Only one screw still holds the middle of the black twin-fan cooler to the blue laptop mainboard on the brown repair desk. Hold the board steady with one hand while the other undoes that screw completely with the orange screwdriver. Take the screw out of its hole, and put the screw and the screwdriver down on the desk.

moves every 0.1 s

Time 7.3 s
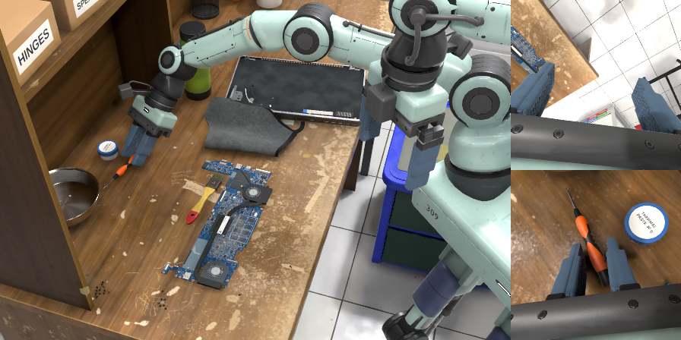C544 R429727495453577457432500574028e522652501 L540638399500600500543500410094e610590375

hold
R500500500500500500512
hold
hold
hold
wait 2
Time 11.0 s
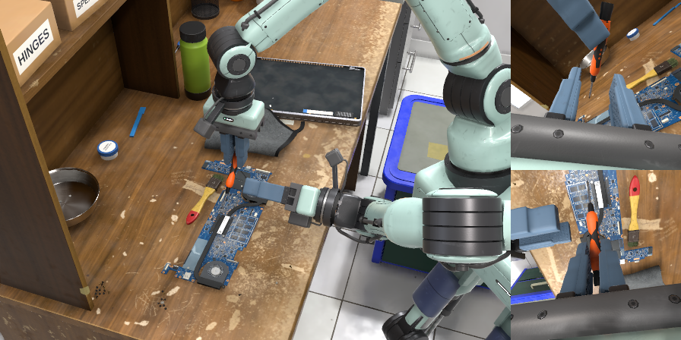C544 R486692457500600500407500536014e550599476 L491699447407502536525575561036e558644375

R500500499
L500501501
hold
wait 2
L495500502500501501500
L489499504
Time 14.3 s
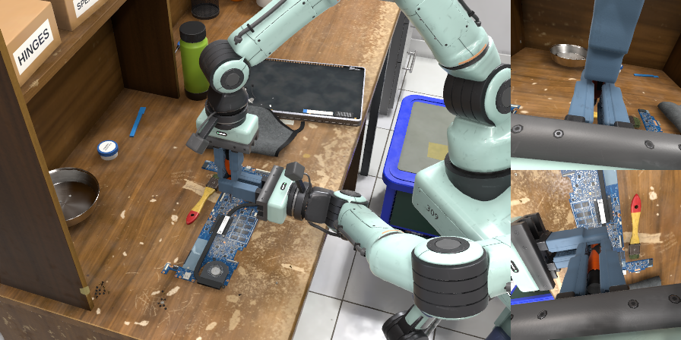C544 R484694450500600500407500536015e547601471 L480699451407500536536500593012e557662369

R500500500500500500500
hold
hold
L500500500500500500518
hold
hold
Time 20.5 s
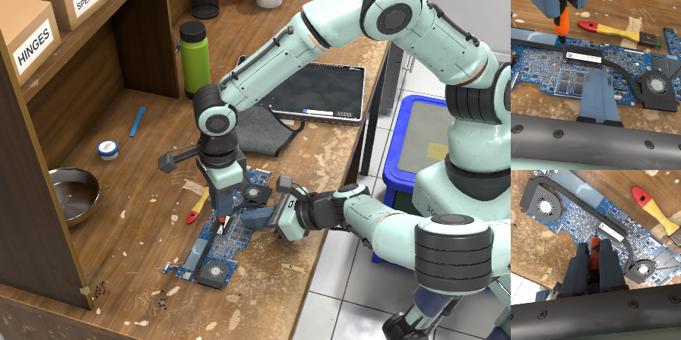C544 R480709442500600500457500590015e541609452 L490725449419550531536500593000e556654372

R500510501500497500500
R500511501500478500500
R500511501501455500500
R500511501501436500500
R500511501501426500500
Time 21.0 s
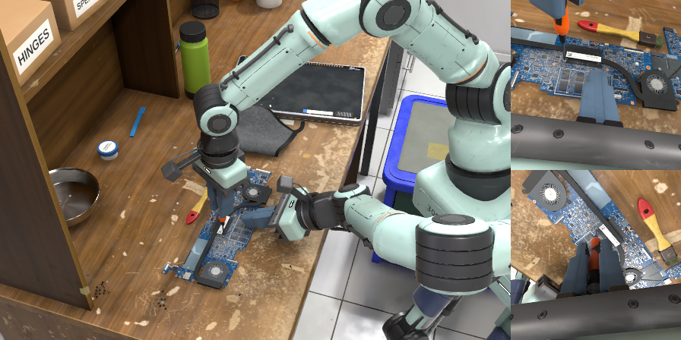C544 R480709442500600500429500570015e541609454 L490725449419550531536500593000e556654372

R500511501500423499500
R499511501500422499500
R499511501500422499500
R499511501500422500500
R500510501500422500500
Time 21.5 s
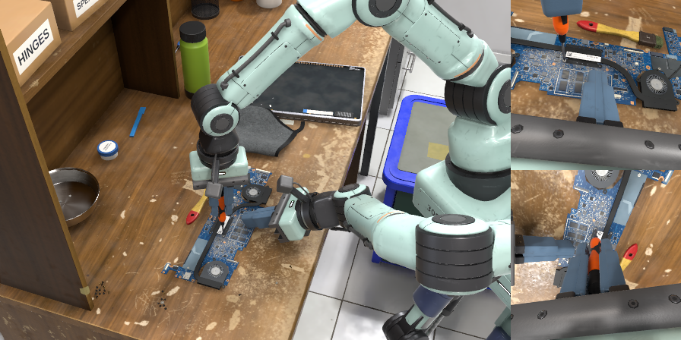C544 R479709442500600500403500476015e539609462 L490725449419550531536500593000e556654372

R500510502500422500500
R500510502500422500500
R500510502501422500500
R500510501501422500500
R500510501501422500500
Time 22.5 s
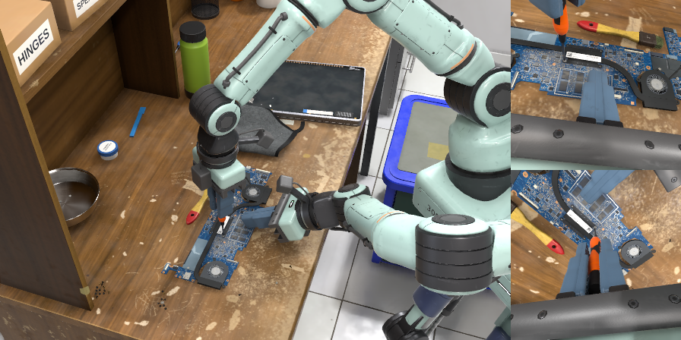C544 R479709442500600500565500424015e535612473 L490725449419550531536500593000e556654372

R500510502500421500500
R500510502500421500500
R500510502501422500500
R500510501501422500500
R500510501501422500500
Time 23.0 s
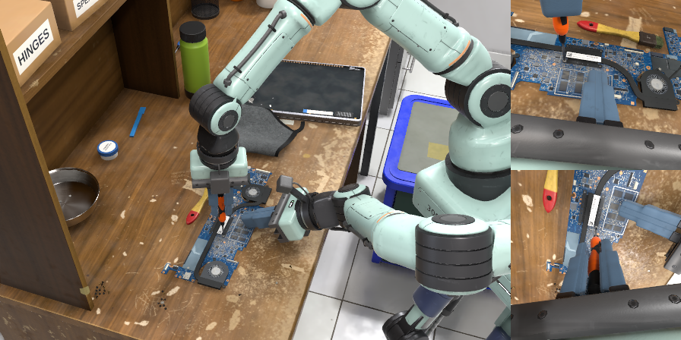C544 R480709442500600500599500517015e534614478 L490725449419550531536500593000e556654372

R500510502501422500500
R500510502500422500500
R499510502500422500500
R499510502500425500500
R499510501500444500500
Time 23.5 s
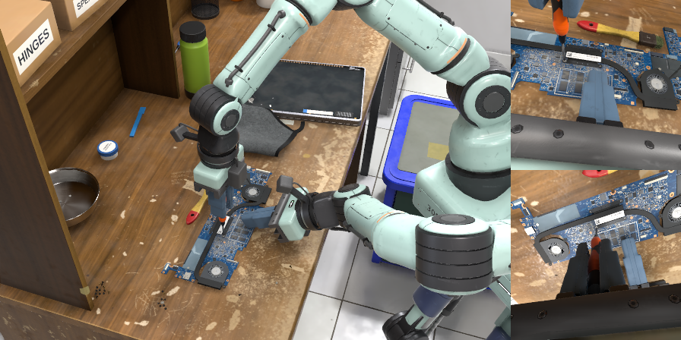C544 R480709442500600500537500593015e533617483 L490725449419550531536500593000e556654372

hold
hold
hold
hold
hold
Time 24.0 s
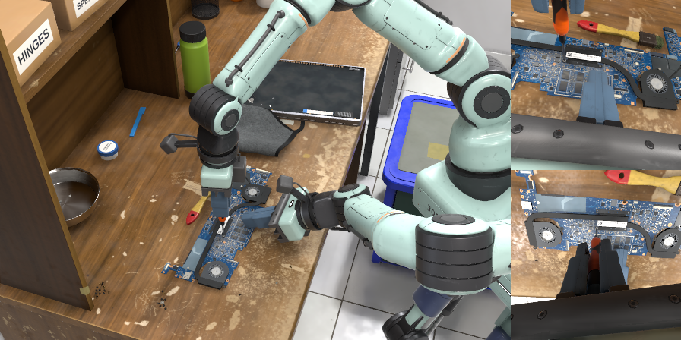C544 R479709442500600500510500600015e532618484 L490725449419550531536500593000e556654372

R500506501
R500502501500502500500
R500502501500521500500
R500502501500544499500
R500502501501563499500
R500502501501572499500
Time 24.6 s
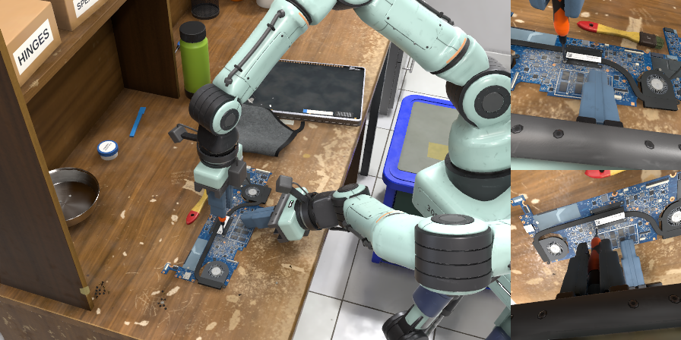C544 R479709442500600500551500586015e533616482 L490725449419550531536500593000e556654372

R500502501501575499500
R500502501500576500500
R500502501500577500500
R500502501500577500500e503495491
R500502500500577499500
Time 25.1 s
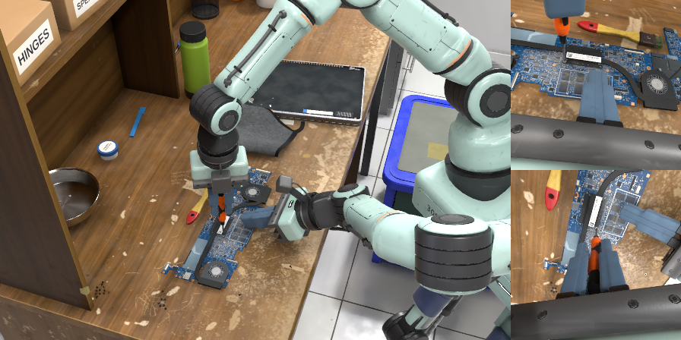C544 R479709442500600500600500503015e534614478 L490725449419550531536500593000e556654372

R500502500500577499500
R500502500500576499500
R500502500500576500500
R500502500500576500500
R500502500500577500500
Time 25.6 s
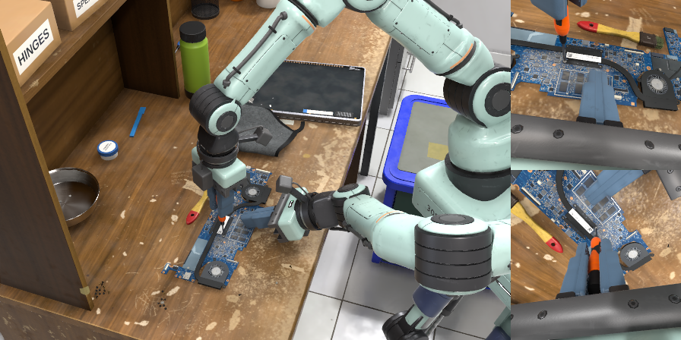C544 R479709442500600500555500416015e536612473 L490725449419550531536500593000e556654372

R500502500500577500500
R500502500500577500500
R500502500500576500500
R500502500500576500500
R500502500500576500500
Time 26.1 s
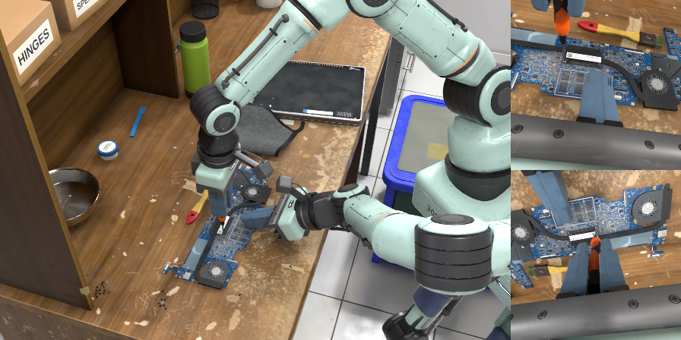C544 R480709442500600500457500410015e537610468 L490725449419550531536500593000e556654372

R500502500500576500500
R499502500500576500500
R499502500500576500500
R499502500500577500500
R499502500500577500500
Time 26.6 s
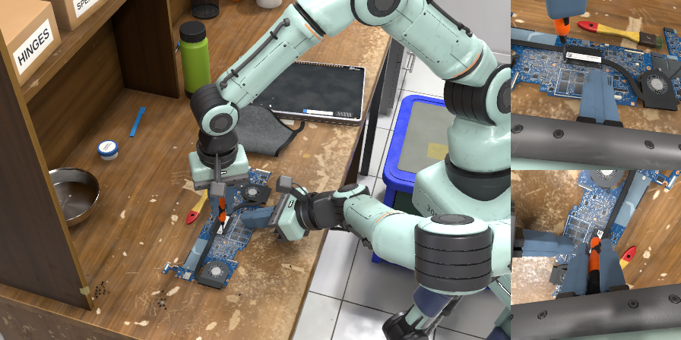C544 R480709442500600500401500489015e539609461 L490725449419550531536500593000e556654372

R500502500500577500500
R500502500500576500500e505499484
R500502500500576500500
R500502500501576500500
R500502500501576500500e508504467
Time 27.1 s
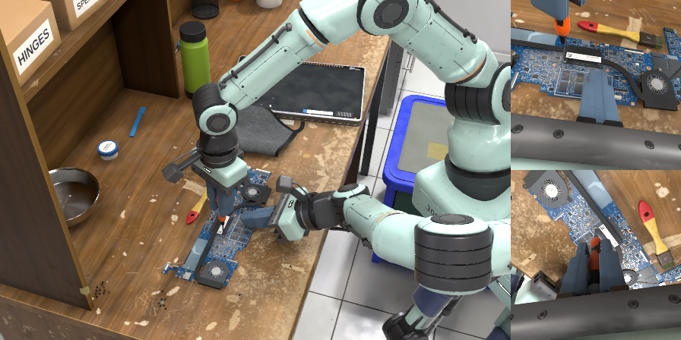C544 R480709442500600500438501579015e541609455 L490725449419550531536500593000e556654372

R500503500501575500500e511509452
R500503501501564500500e513517440
R500503501501552500500e514526433
R500503501501542500500e514539428
R499503501501537500500e513557423
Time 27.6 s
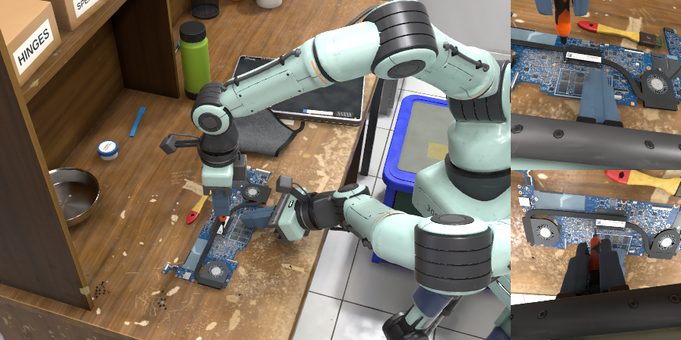C544 R480709442501600499512501599015e545615435 L490725449419550531536500593000e556654372

R498504499501529500500e510561432
R498507498e506553452
R498509498502493501500e503531475
R498509499501465501500e501509493
R499509500500442501500e499493506
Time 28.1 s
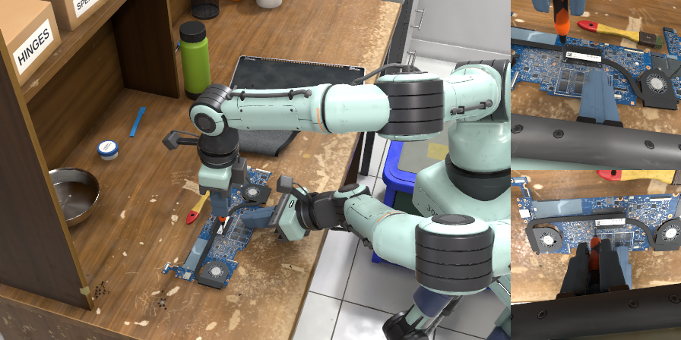C544 R480709442500600500514500599015e547630417 L490725449419550531536500593000e556654372

R499509500500428500500e497483515
R499509500500423500500e496480519
R500509500500421499500e496481520
R500509500500421499500e495483520
R500509500500421499500e494484520
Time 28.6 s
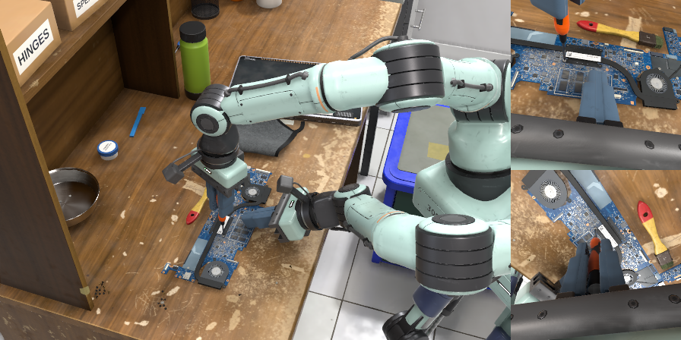C544 R479709442499600500424499565015e547623424 L490725449419550531536500593000e556654372

R500509500500421499500e494485521
R500509500500420499500e494486522
R500509500500420499500e494487523
R500509501500420499500e493488524
R500509501500420499500e493489524
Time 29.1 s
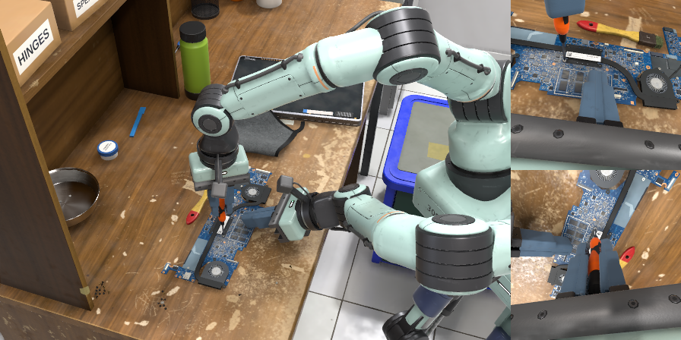C544 R479709442499600500406499467015e545616432 L490725449419550531536500593000e556654372

R500509501500420499500
R500509501500420499500
R501509500500420500500
R501509500500420500500
R501509500500420500500
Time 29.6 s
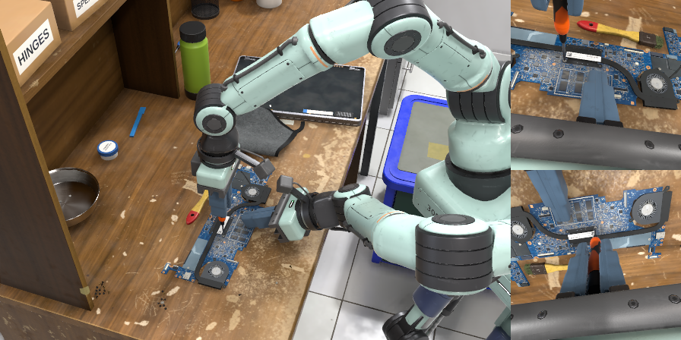C544 R479709442499600500480500402015e543611443 L490725449419550531536500593000e556654372

R500509500501420499500e492497522
R500509501501420499500e491499521
R500509501501420499500e492500520
R500509501500420499500e492500521
R500509501500420500500
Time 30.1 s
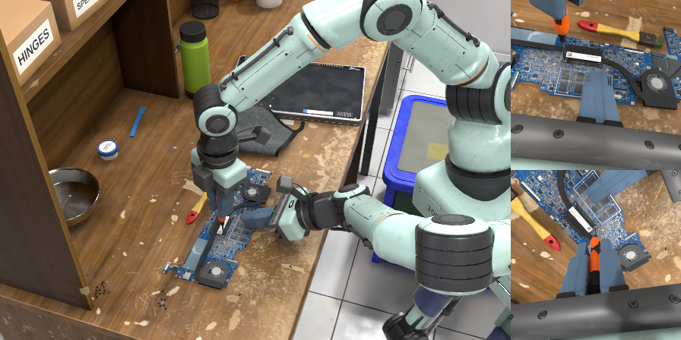C544 R479709442500600500575500433015e541609452 L490725449419550531536500593000e556654372

R500509501500419500500
R500509501501419500500
R500508501501419500500
R500508501501420500500
R500508502500420500500
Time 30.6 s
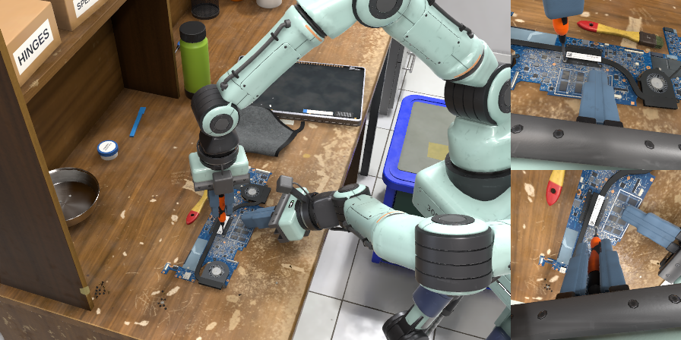C544 R479709442500600500595500531015e539609460 L490725449419550531536500593000e556654372

R500508502500420500500e493505515
R500508502500420500500
R500508501501420500500
R500508501501420500500
R499508501501434500500
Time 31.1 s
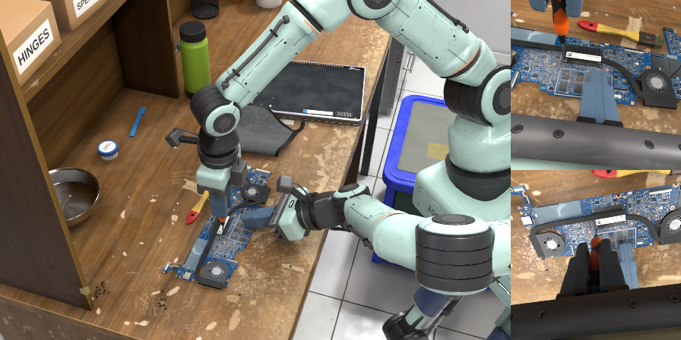C544 R480709442500600500521500598015e537610466 L490725449419550531536500593000e556654372

R499508501500457500500
hold
R499508501500491500500
hold
hold
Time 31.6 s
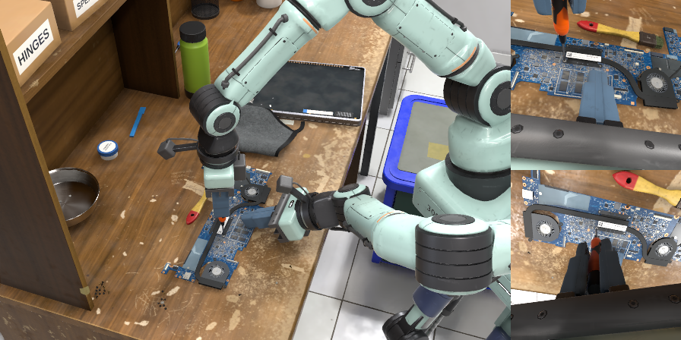C544 R479709442500600500495500600015e537611469 L490725449419550531536500593000e556654372

R500508501
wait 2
R500505501
R500502501500504500500
R500502501500524500500
R500502501500547500500
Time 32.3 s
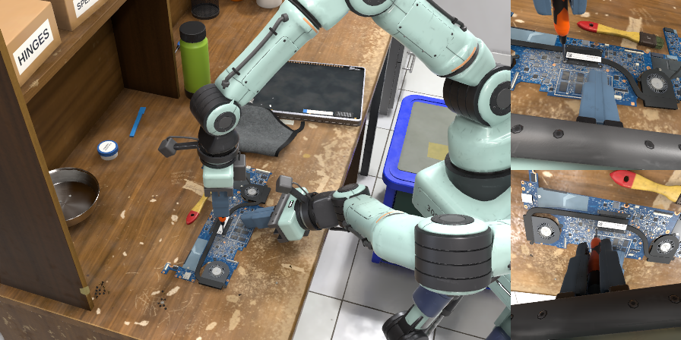C544 R479709442500600499506501600015e537610469 L490725449419550531536500593000e556654372

R500502501501565499500
R500502500501574499500
R500502500500577499500e504497480
R500502500500577500500
R500502500500577500500
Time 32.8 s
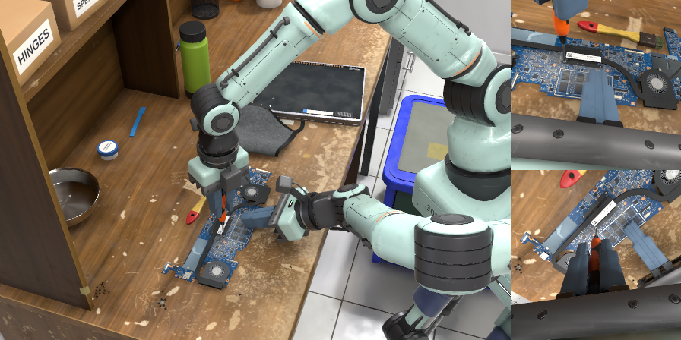C544 R479709442500600500586500551015e538609463 L490725449419550531536500593000e556654372

R500502500500578500500
R500502500500578499500
R500502500500578500500
R500502500500578499500
R500502500500578500500e506502476
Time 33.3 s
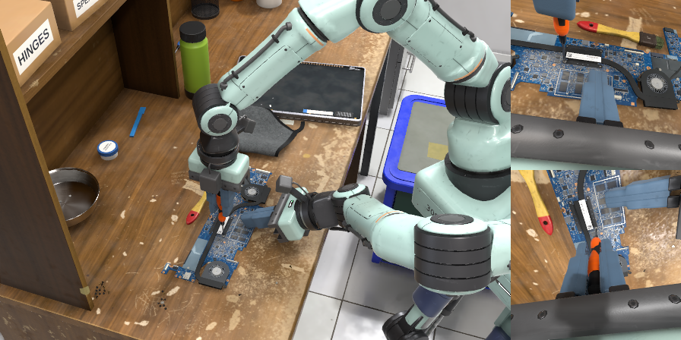C544 R479709442500600500588500452015e540609456 L490725449419550531536500593000e556654372

R500502500500578500500
R500502500500578500500
R500502500500578500500
R500502500500578499500
R500502500500578499500
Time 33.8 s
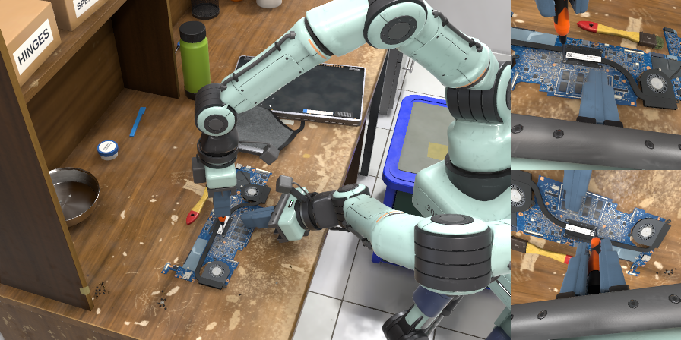C544 R480709442500600500502500400015e542610447 L490725449419550531536500593000e556654372

R500502500500578500500e506509473
R500502500500578500500
R500502500500578500500
R500502500500578500500
R499502500500578500500
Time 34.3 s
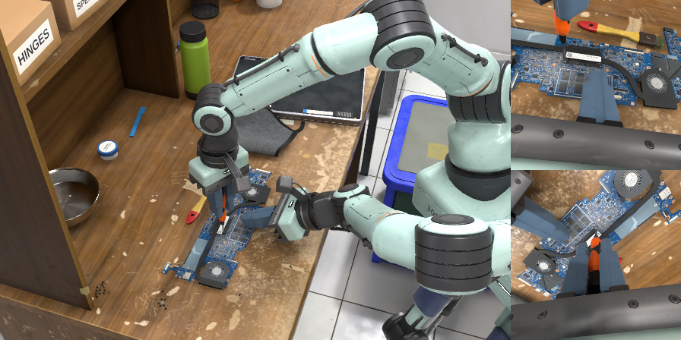C544 R480709442500600500415500447015e544613438 L490725449419550531536500593000e556654372

R499502500500578500500e505516471
R499502500500578500500
R500502500500578500500
R500502500501578500500
R500502500501578500500
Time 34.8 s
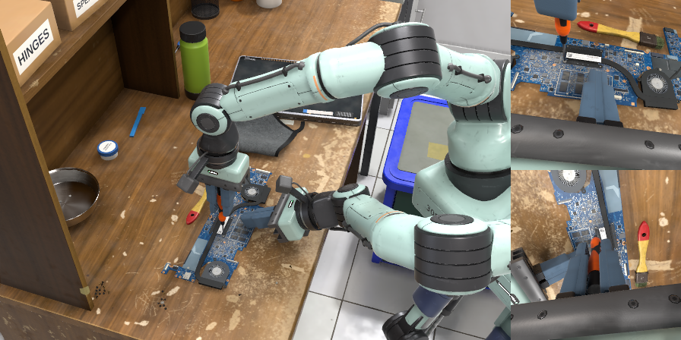C544 R480709442500600500412500547015e546619428 L490725449419550531536500593000e556654372

R499502500501578500500
R499502500500578500500e503521479
R499502500500578500500
R500502500500578500500
R500503500501573500500
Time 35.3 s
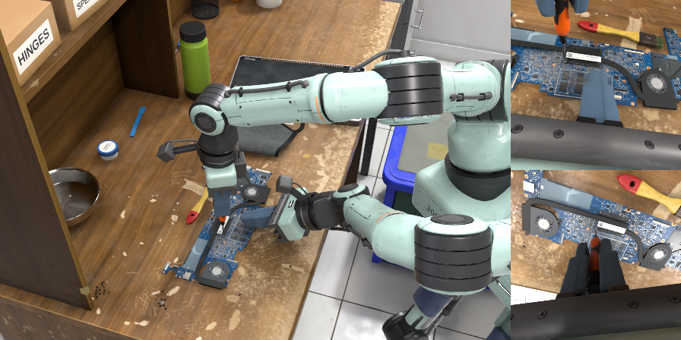C544 R480709442500600500496500600015e547626420 L490725449419550531536500593000e556654372

R500506500501553500500
R500509500500525500500
R500509500500487500500e498503500
R500509501500456500500e498496506
R500509500500435500500e497491510
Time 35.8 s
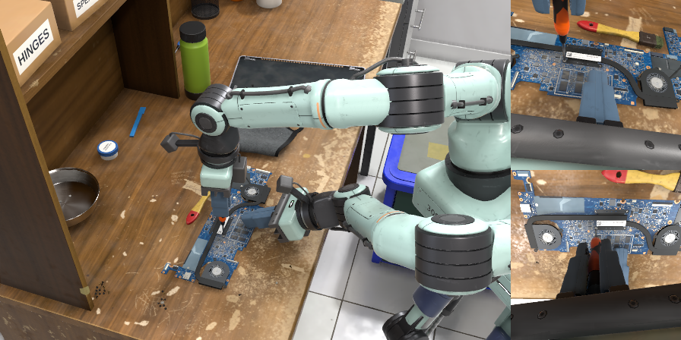C544 R480709442499600500505500600015e547628419 L490725449419550531536500593000e556654372

R500509500500425499500
R500509500500422499500
R499509500500421499500
R500509500500421499500
R500509500500420500500e495486519
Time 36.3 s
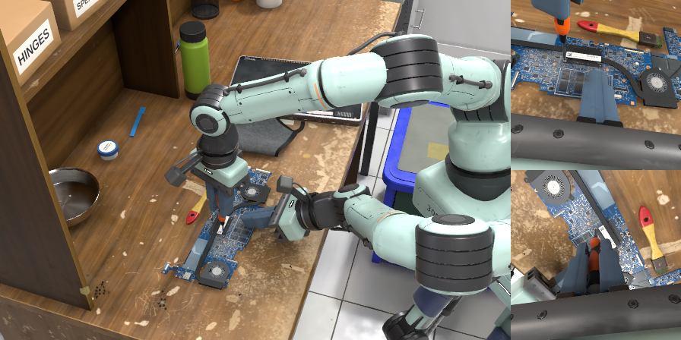C544 R479709442500600500418500557015e546622425 L490725449419550531536500593000e556654372

R500509500500420500500
R500509500500420500500
R500509500500420499500
R500509500500420499500
R500509500500420499500
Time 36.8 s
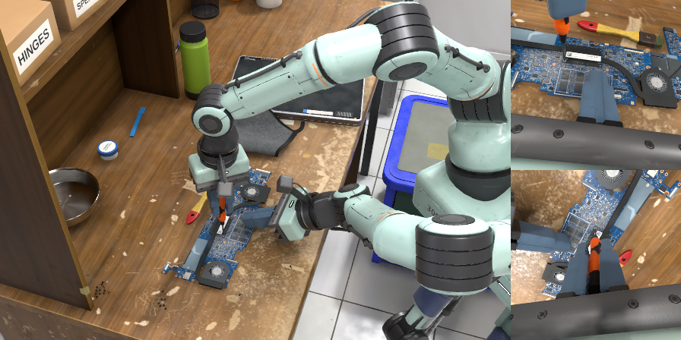C544 R479709442500600500409500458015e545615434 L490725449419550531536500593000e556654372

R500509500500420499500e492491523
R500509500500420499500e492493523
R500509501500420499500e492494523
R500509501500420500500e492495524
R500509501500420500500
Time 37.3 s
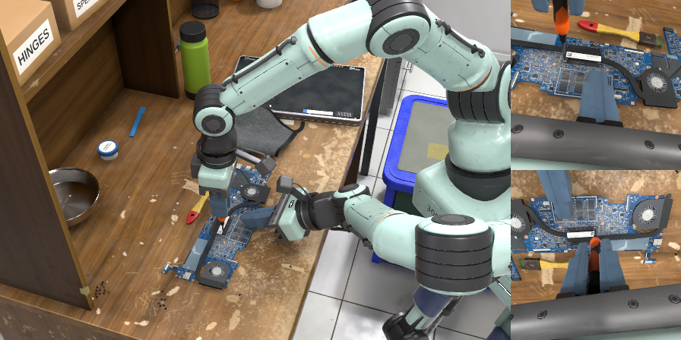C544 R479709442500600500491500400015e543611443 L490725449419550531536500593000e556654372

R500509501500420500500
R500509501501420500500
R500509501501420500500
R500509501501420500500
R500509501501420500500
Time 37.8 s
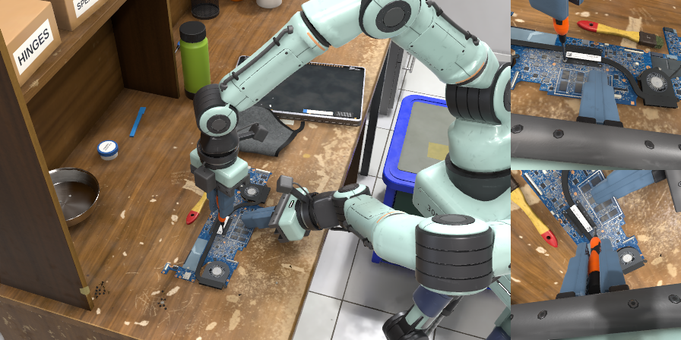C544 R480709442500600500581500442015e541609453 L490725449419550531536500593000e556654372

R500509501501420500500
R500509501501420500500e492503517
R499509501500420500500e492503516
R499509501500420500500e493504516
R499509501500420500500e492505517
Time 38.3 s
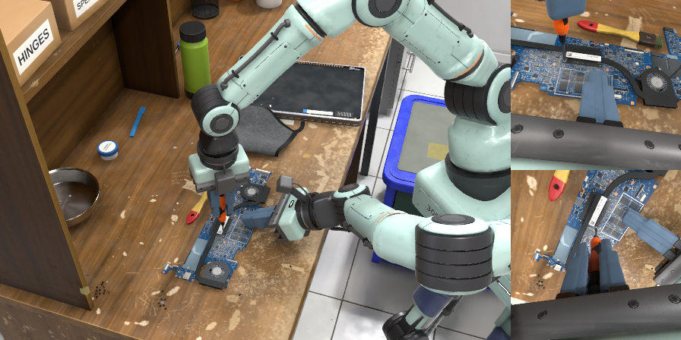C544 R480709442500600500591500541015e539609461 L490725449419550531536500593000e556654372

R500509501500420500500e493505517
R500509501500420500500
R500509501500420500500
R499509501501425500500
R499509501500445500500
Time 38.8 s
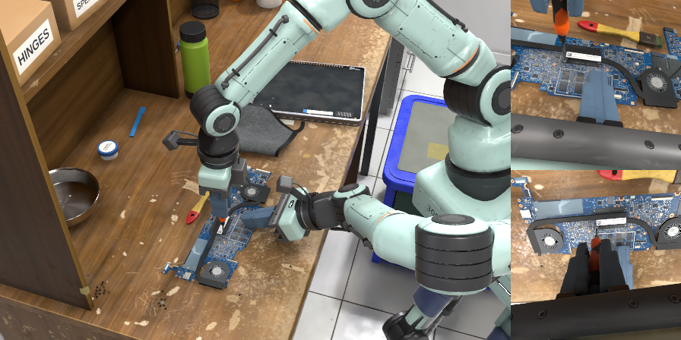C544 R480709442500600500513500599015e537610467 L490725449419550531536500593000e556654372

hold
R500509501500486500500
hold
R500509501
hold
R500506501
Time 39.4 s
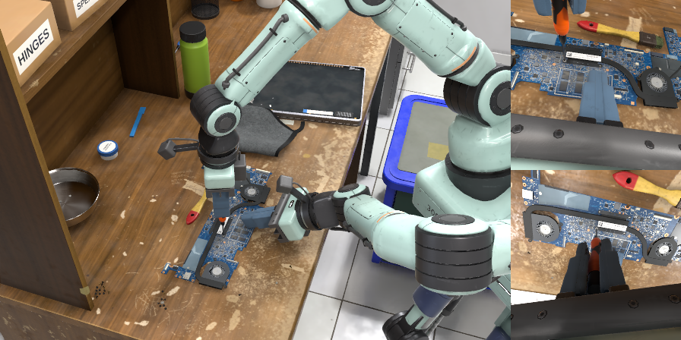C544 R480709442500600500495500600015e537611469 L490725449419550531536500593000e556654372

R500503501
R500502501500513500500
R500502501500535500500
R500502501500557500500
R500502501500570499500
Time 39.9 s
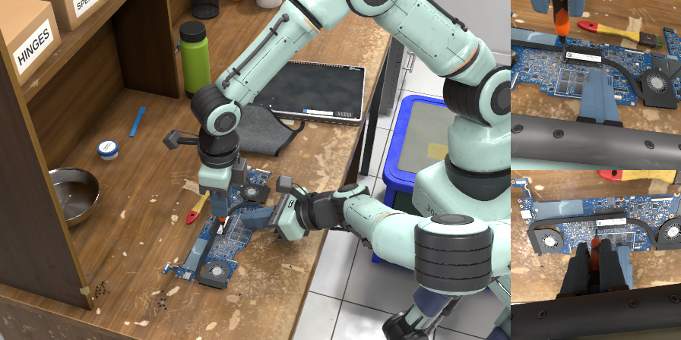C544 R480709442499600500531501595015e537610468 L490725449419550531536500593000e556654372

R500502501500576499500e504498481
R500502500500577499500
R500502500501578499500
R500502500501578499500
R500502500500578499500
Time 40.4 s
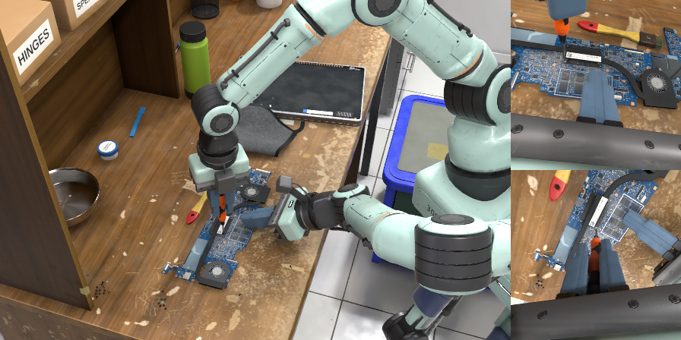C544 R479709442500600500598500522015e539609461 L490725449419550531536500593000e556654372

R500502500500578500500
R500502500500578500500
R500502500500578500500e505501476
R500502500500578500500
R500502500500578500500
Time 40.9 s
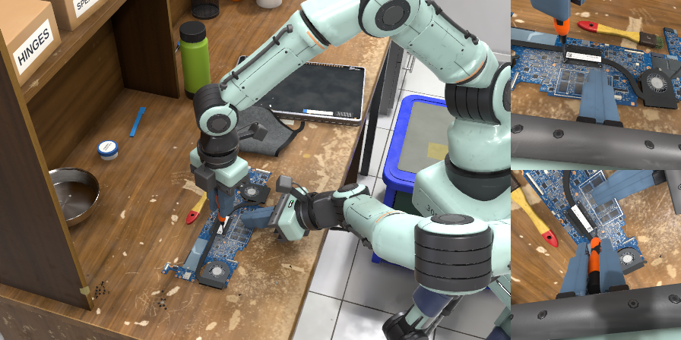C544 R479709442500600500568500427015e541609454 L490725449419550531536500593000e556654372

R500502500500578499500
R500502500500578499500
R500502500500578500500
R500502500500578500500e506508473
R500502500500578500500
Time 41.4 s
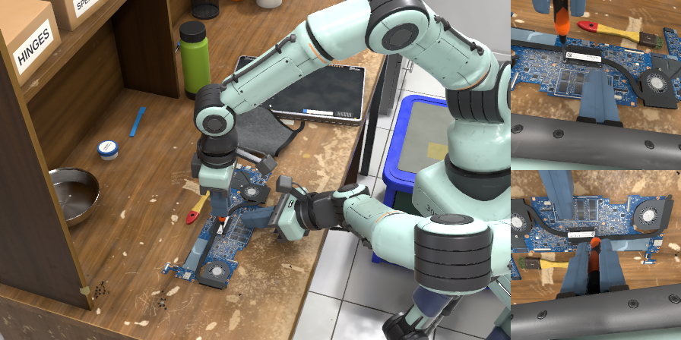C544 R480709442500600500471500404015e543610445 L490725449419550531536500593000e556654372

R500502500500578500500
R500502500500578500500
R500502500500578500500
R500502500500578500500e505515472
R500502500500578500500
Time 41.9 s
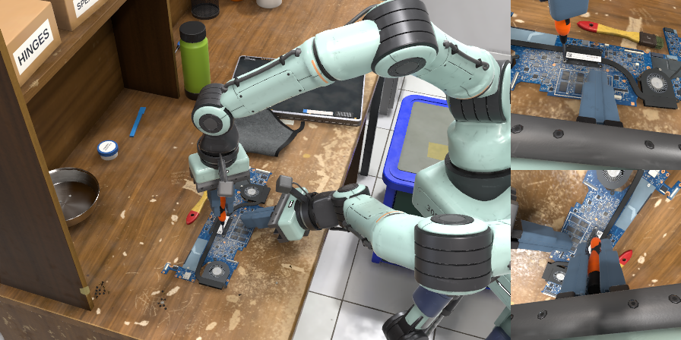C544 R480709442500600500403500476015e545614435 L490725449419550531536500593000e556654372

R499502500500578500500
R499502500500578500500
R499502500500578500500
R499502500500578500500
R499502500500578500500e503522477
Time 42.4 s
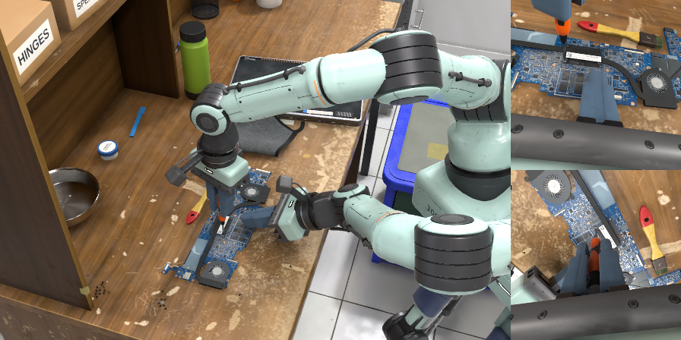C544 R480709442500600499431500572015e546621426 L490725449419550531536500593000e556654372

R499502500501578500500
R500502500501578500500
R500502500501578500500
R500504500500564500500
R500508500500541500500
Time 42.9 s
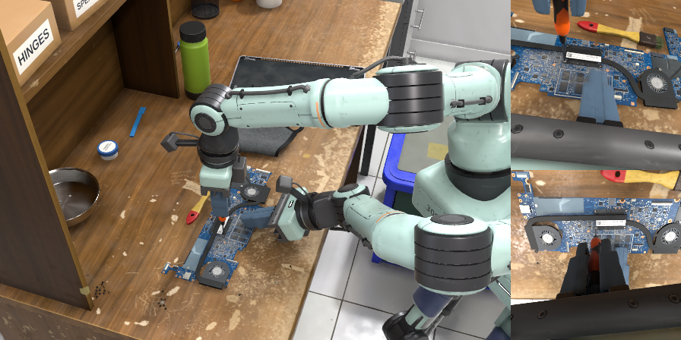C544 R480709442500600500522500598015e547628419 L490725449419550531536500593000e556654372

R500509500500505500500e498508496
R500509500500470500500
R500509500500443499500
R500509500500429499500
R500509500500423499500
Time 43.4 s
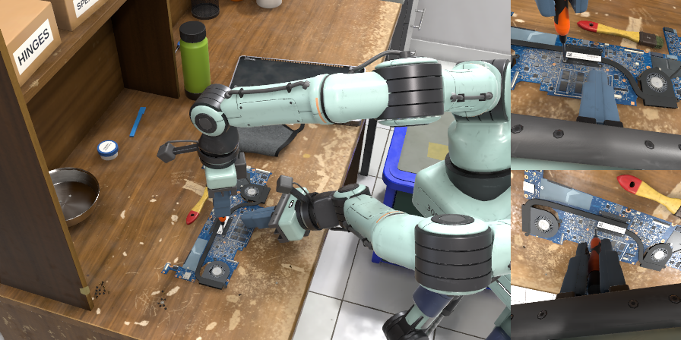C544 R479709442500600500476500597015e547626420 L490725449419550531536500593000e556654372

R500509500500421500500e496486516
R500509500500421500500
R500509500500421500500
R500509500500421499500
R500509500500420499500
